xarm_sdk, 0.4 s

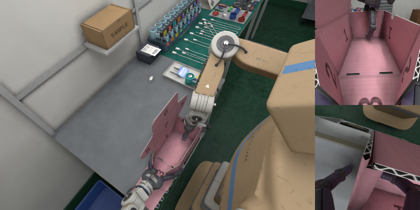R 352 -83 815, 20 -5 -98, -24 97 -10, 52, tips 0 -39 146, 0 29 133. L 347 98 817, 0 -94 -34, -100 0 -1, 126, tips 0 77 145, 0 -69 148. Base. Camera 179 316 1644, 37 -45 -81, -82 -56 -7
right.set_servo_cartesian([351.9, -82.9, 814.9, -174.2, 10.6, -164.8])
right.set_gripper_position(348)
right.move_thumb(0.0, -39.4, 145.8)
right.move_index(0.0, 28.9, 133.0)
left.set_servo_cartesian([347.4, 98.0, 817.3, -178.4, -70.1, -91.7])
left.set_gripper_position(850)
left.move_thumb(0.0, 76.7, 144.6)
left.move_index(0.0, -69.0, 148.0)
base.move(0.0, 0.0, 0.0)

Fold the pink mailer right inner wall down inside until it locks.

right.set_servo_cartesian([353.5, -88.2, 815.8, -174.1, 10.7, -164.8])
right.set_gripper_position(315)
right.move_thumb(0.0, -37.4, 145.8)
right.move_index(0.0, 25.6, 132.2)
left.set_servo_cartesian([348.3, 98.2, 816.1, -178.4, -70.0, -91.8])
left.set_gripper_position(780)
left.move_thumb(0.0, 68.8, 148.1)
left.move_index(0.0, -62.1, 151.0)
base.move(0.1, 0.0, 0.0)
